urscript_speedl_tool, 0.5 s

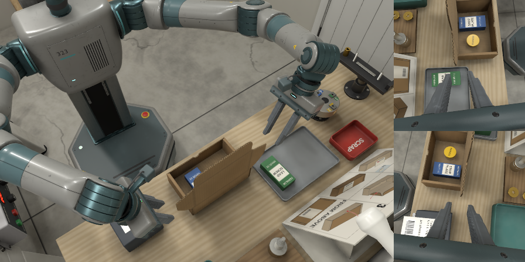R -115 815 272, 32 92 22, 56 0 -83, 36. L 188 818 494, -31 92 -26, -65 0 76, 36. Base. Camera 983, -3 85 53, 100 4 0

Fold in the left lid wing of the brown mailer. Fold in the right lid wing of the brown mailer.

speedl(in_tool([0.000, 0.000, 0.000, 0.00, 0.00, 0.00]), a=5) # right
rq_move(184) # right
speedl(in_tool([0.003, -0.007, -0.001, -0.03, 0.00, 0.07]), a=5) # left
rq_move(183) # left
set_base([0.000, 0.000, 0.000])
